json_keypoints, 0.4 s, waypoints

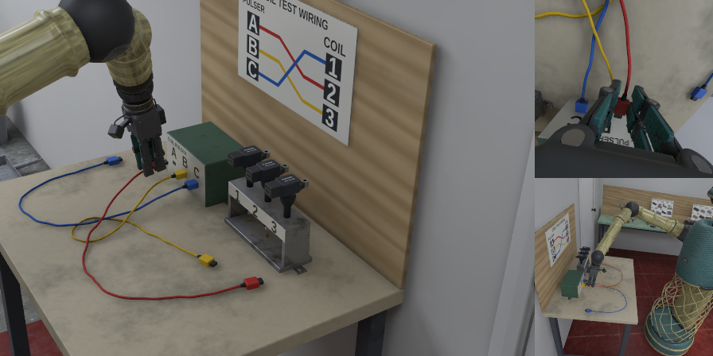R 909 -116 86, 18 0 -98, 37 92 7, 21. Camera -254 -1248 961, 71 50 -49, 58 -81 2
{"arm": {"points": [887.9, -116.0, 204.0, 901.4, -134.8, 84.4, 916.8, -96.9, 87.2]}}

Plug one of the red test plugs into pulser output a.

{"arm": {"points": [933.2, -92.0, 181.4, 934.6, -102.4, 61.4, 942.1, -83.8, 61.6]}}
